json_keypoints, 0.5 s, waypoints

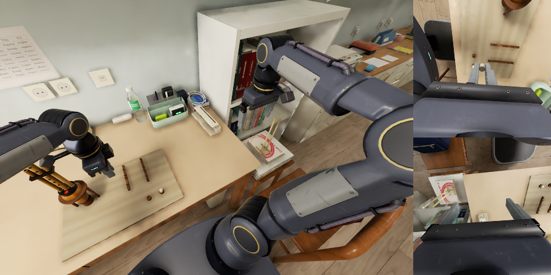R 318 -387 1102, 0 0 -100, 0 100 0, 110. L 427 121 1000, 0 0 -100, 100 1 0, 14. Base. Camera 40 -38 1479, 57 -32 -76, -49 -87 0
{"right": {"points": [318.4, -386.9, 1222.0, 318.1, -451.7, 1101.9, 318.2, -321.7, 1102.1]}, "left": {"points": [427.0, 121.5, 1119.6, 443.8, 121.3, 999.6, 410.3, 120.9, 999.6]}, "base": [0.0, 0.0, 0.000]}

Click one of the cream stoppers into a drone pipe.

{"right": {"points": [318.8, -386.8, 1221.9, 318.4, -451.9, 1101.9, 318.5, -321.9, 1101.8]}, "left": {"points": [465.9, 190.6, 1209.6, 476.0, 191.0, 1089.6, 455.9, 191.0, 1089.6]}, "base": [0.0, 0.1, 0.000]}
